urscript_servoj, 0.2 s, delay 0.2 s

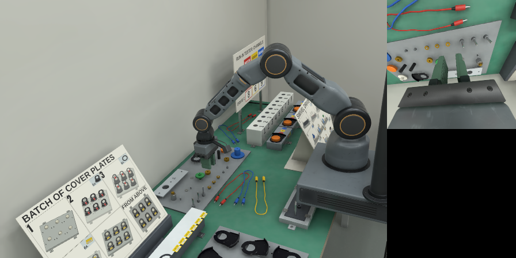R joints -17 43 93 0 45 18, 537 145 146, -1 0 -100, 1 100 0, 21. Torso joints 580. Base. Camera -70 1155 878, 49 -75 -44, -86 -50 -11
servoj([-0.2955, 0.7443, 1.6216, -0.0024, 0.7826, 0.3074])
rq_move(199)
set_torso([0.580])
set_base([0.000, 0.000, 0.0000])

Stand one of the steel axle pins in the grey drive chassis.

servoj([-0.3464, 0.9254, 1.4555, 0.0017, 0.7622, 0.3557])
set_base([0.000, 0.000, -0.0002])
